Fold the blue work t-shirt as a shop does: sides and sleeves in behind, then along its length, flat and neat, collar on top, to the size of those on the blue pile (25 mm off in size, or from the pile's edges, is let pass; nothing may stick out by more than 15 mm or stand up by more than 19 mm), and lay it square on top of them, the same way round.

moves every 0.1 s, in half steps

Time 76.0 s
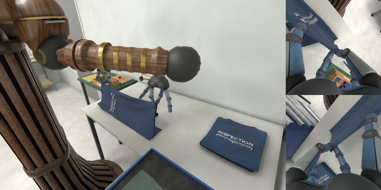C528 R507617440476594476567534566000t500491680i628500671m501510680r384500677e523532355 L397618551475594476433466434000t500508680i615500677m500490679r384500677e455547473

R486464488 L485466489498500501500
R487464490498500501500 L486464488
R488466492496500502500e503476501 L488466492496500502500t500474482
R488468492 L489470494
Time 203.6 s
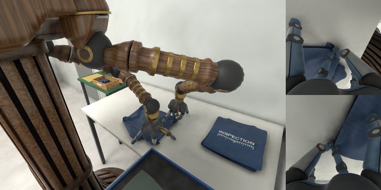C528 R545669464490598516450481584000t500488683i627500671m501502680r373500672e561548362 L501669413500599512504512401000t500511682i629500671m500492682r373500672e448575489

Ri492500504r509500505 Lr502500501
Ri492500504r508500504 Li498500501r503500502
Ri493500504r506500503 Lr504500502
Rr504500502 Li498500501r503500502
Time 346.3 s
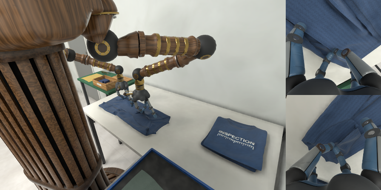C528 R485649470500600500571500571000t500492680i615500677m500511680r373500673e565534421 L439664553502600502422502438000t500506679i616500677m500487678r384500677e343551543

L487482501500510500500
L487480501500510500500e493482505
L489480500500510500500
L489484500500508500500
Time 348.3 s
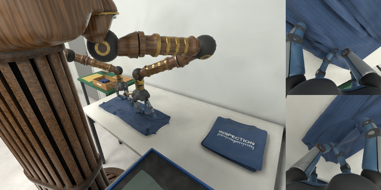C528 R485649470500600500571500571000t500492680i615500677m500511680r373500673e565535421 L438666552502600501421503439000t500506679i616500677m500487678r384500677e342551543

L498502496
hold
hold
Lt500476483
Lt500484488i508500496m500524484r492500496
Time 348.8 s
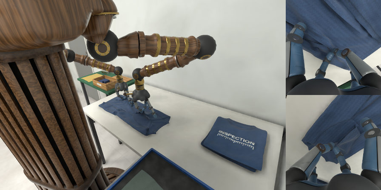C528 R485649470500600500571500571000t500492680i615500677m500511680r373500673e565535421 L438666552502600502421503439000t500506679i616500677m500487678r384500677e342552542

Lt500501497i517500491m500507495r480500489
Lt500515501i523500486m500494500r478500486
Lt500513500i521500486m500491501r484500489
Lt500513501i514500489m500489503r486500489
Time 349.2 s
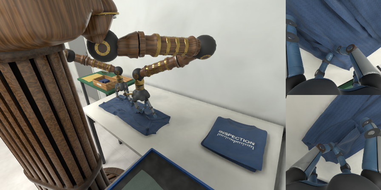C528 R485649470500600500571500571000t500492680i615500677m500511680r373500673e565535421 L438666552502600502421503439016t500519679i640500663m500483678r363500664e342552542

Lt500504500i509500493m500494502
Lt500500501m500499501r494500496
Lt500498500i505500496r497500498
hold
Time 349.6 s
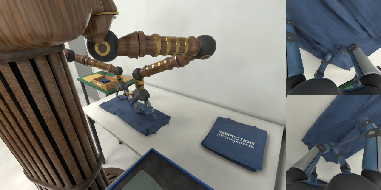C528 R485649470500600500571500571000t500492680i615500677m500511680r373500673e565535421 L438666552502600502421503439021t500520679i644500660m500480679r354500657e342552542

Li502500498
hold
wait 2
R493504494 L497484499500498500500e503490503
R487512490 L495470498500496500500e500480506
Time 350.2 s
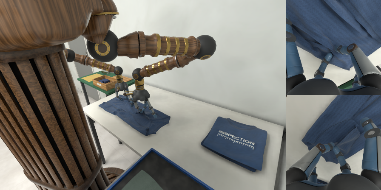C528 R485649470500600500571500571000t500492680i615500677m500511680r373500673e565535421 L438665552502600502421503438020t500520679i646500658m500480679r354500657e342551543

R486518486 L494460496500496500500
R485522485 L491456495500494500500
R482526484 L487458490500494500500
R483530485 L481462486500494500500
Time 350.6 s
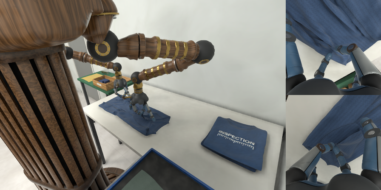C528 R482655467500600500571500571000t500492680i615500677m500511680r373500673e564541421 L437656551502600502424503435020t500520679i646500658m500480679r354500657e338546544

R485532485 L472466479500494500500e473478503
R486532486 L465470473500494500500e470480502
R488530488 L461476469500494500500e465486499
R489528489 L459482465499494498500e460490497
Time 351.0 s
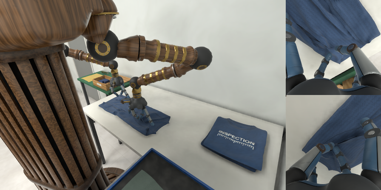C528 R479662465500600500571500571000t500492680i615500677m500511680r373500673e563548421 L430649546502600503427504432020t500520679i646500658m500480679r354500657e331541544

R492524492 L462488466499494498500
R493518494 L467492473
L480496484498498501500
R497502497
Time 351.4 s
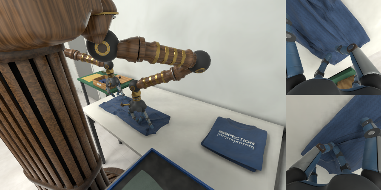C528 R478666464500600500571500571000t500492680i615500677m500511680r373500673e562551421 L424648540503600503429504429020t500520679i646500658m500480679r354500657e324540544

hold
hold
hold
hold
hold
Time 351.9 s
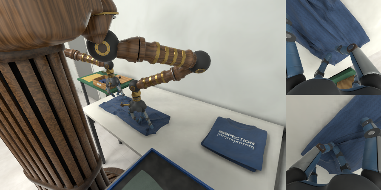C528 R478666464500600500571500571000t500492680i615500677m500511680r373500673e562552421 L424648540503600502429504429020t500520679i646500658m500480679r354500657e324540544

hold
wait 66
L499502509500496500500t500503500m500497500
L504506520500494500500t500507500m500493500
L507512527500492500500
